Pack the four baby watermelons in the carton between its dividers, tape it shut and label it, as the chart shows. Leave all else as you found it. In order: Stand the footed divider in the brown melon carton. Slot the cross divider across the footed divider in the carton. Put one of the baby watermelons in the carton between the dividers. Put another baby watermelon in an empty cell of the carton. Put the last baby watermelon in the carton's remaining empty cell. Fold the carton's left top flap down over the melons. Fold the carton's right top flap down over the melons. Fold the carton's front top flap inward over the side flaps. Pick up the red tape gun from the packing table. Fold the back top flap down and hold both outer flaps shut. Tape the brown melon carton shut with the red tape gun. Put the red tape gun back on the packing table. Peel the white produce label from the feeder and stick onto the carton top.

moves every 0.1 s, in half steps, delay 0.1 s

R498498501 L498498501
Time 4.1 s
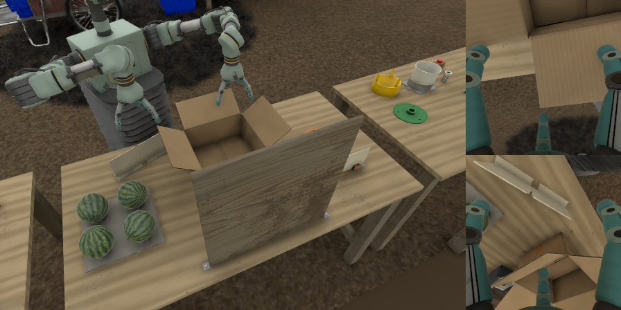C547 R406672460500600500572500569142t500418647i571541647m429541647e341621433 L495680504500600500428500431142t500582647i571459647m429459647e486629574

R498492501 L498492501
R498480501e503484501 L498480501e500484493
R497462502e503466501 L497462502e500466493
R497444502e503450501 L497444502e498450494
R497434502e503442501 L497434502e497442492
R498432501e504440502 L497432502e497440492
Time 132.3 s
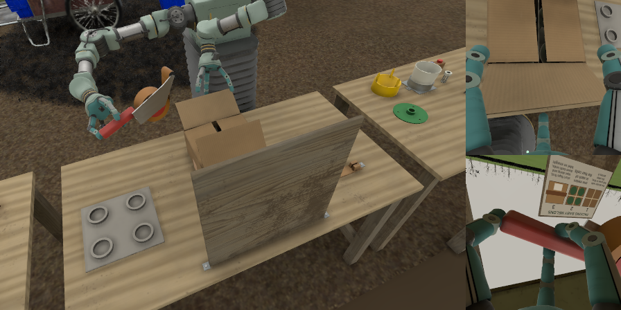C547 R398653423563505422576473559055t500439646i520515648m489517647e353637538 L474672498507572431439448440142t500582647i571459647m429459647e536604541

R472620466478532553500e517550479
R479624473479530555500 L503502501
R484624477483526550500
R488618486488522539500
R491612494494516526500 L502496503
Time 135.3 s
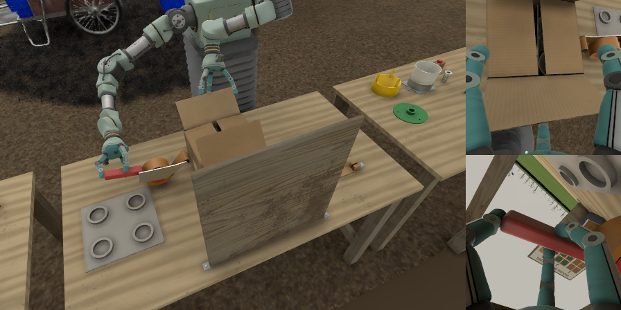C547 R393698415539513409590518540055t500439646i520516649m489517647e362664534 L479665487503574433440448439142t500582647i571459647m427458646e546604542

L556464397514500503500
R503496505 L556480394514498495500m504501501
R504498507499502496500 L553496396515498490500m505501502
R504502507 L548510403513496487500m506501502
R507502507498502497500 L542524412513496487500m507500502
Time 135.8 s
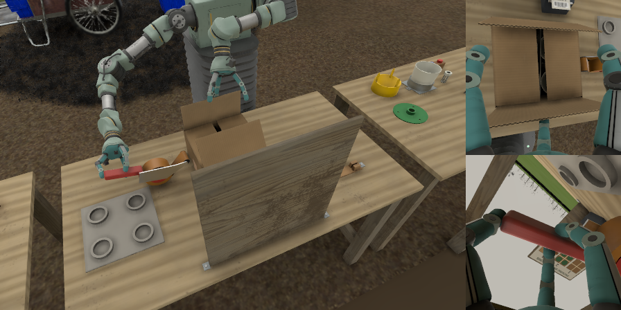C547 R393698415538512408590518540055t500439646i520516649m489517647e363665535 L490660466504581442441455433142t500582647i571459647m425459645e544607541

R507502507498500497500 L537536419510496486500m508501502
R507502507498500497500 L533548432509498492500
R507504507 L532560440507500500500m507502503
R506504506498500497500 L530574458503506519500m508502504
R508504504 L525588476501510538500m509503504
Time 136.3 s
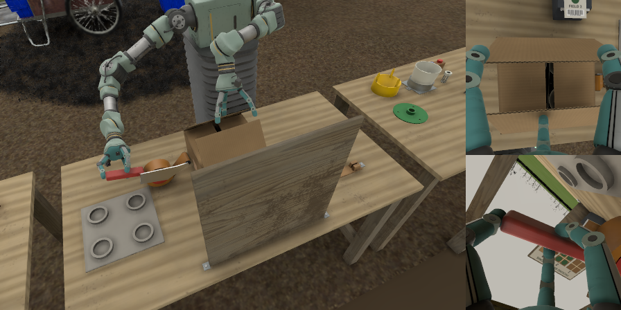C547 R394700415538511408590518539055t500439646i520516649m489517647e363667535 L496668452510585448439464429142t500582647i571459647m426457645e535615538

R506502506498502497500 L514594503503514554500m509503504
R506498506 L498592523505516562500m507502503
Rt501522499m537479469 L490572531505514557500
L484552530503512544500m499499500
L486532522502508528500m496497498
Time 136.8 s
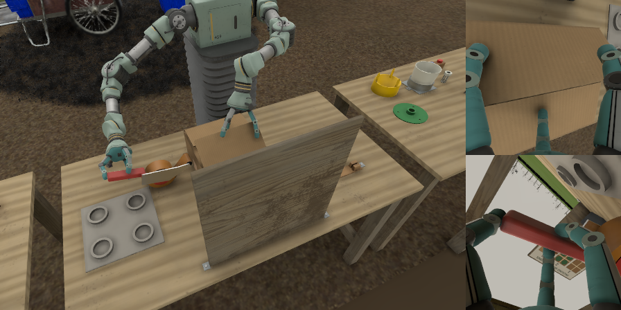C547 R395701415537509408590519539055t500439646i519516648m489517647e364669535 L497685451478585452447449432142t500582647i573460646m437463650e550632538

Li495500502m494496497
Li492500503m493494496
Li491501504m491493496
Li489501504m490492495
Li488502505m490491495
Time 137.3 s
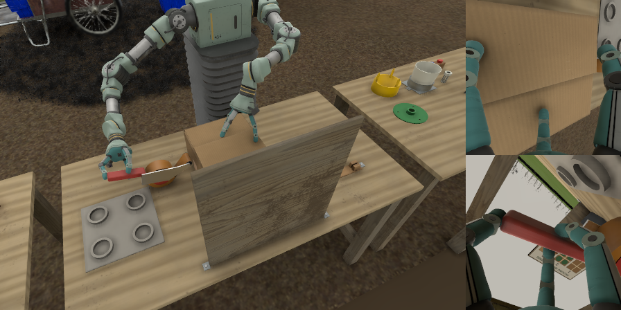C547 R394701415537509408590518538055t500439646i519516648m489517647e364670535 L496688453468583454451444433142t500582647i577458644m436464649e554638539

Li487502505m490491495
Li487501505m492491496
Li488501504m494492496
Li488500504m496493497
hold
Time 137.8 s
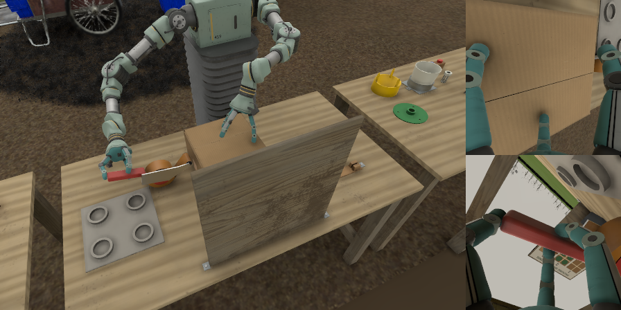C547 R394701415537509408590518538055t500439646i519516648m489517647e364670535 L496688452468583454451444433142t500582647i572459647m426459646e554638539

Li490500503m499494499
Li490500502
R506496506 Lm501494499
R510496508
R518498512 Li493499501m502495499
R523498516 Li494498502
R524496518 Li495498501m503495500
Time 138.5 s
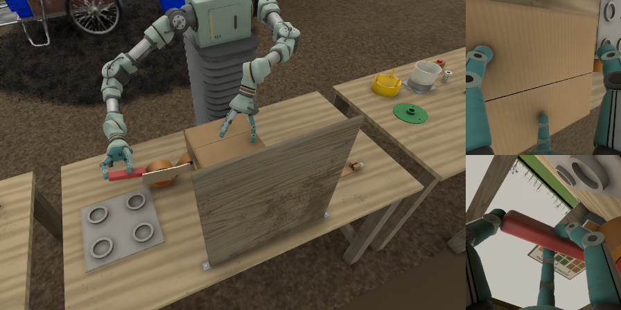C547 R396701416537509408591518538055t500439646i519516648m488517647e364671536 L496688453467583454451444433142t500582647i568461647m426458645e554638539

R520496515t501521499m537480470
Li495497501m503496501
Rt501522500m537479469 Li496497501m504496501
hold
Lm504497500
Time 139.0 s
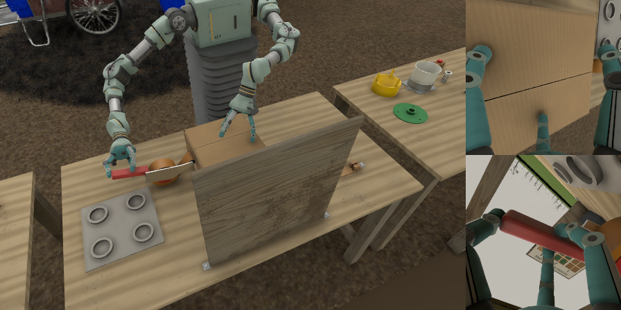C547 R398701417537509408591518538055t500438646i519515648m488516647e364673538 L495688453467583455451444433142t500582647i569460647m427457646e554638539

R509496506501500497500 Li496497501
Rt501522499m538480468 Lm504498501
Lm504498501
Li496497500m504499501
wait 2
R508494504501500494500 Li497497500m504499501
R508492504505500489500
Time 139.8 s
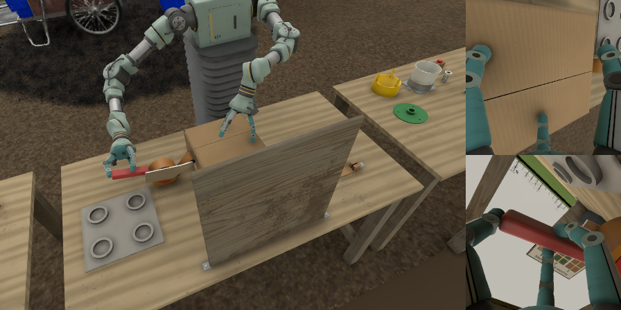C547 R398701417537509407591518538055t500438646i519515648m488515647e364673538 L495688453467583455451444433142t500582647i570460647m428458646e554638539

R505486504506500484500t501523500m539480467 Li497496501m505500502
R505476504508500483500m539479466
R504460502e490468492 Li497496500
R498442501501500494500 Li498496500e492520498
R496422501496500508500 Lm505500502
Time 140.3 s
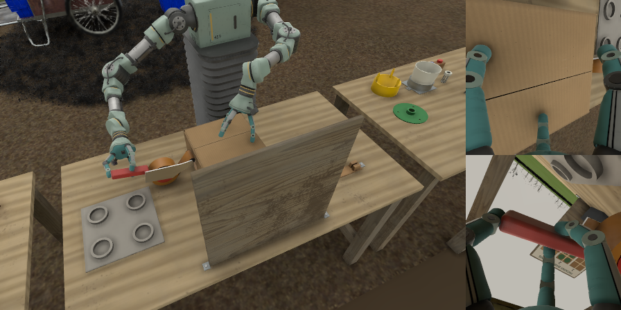C547 R398699417537510408592511538055t500438646i522514649m491516646e363669538 L495688453467583455451444433142t500582647i570460647m428458646e554638539

R496400501488500522500t501522499i450487464m535479469
R502384503483498536500t501522499m534479470 Li499495499m506500502
R517376510478498542500 Li499494499
R531372518474498547500 Lm506500502
R539370522474498547500 Li499494499
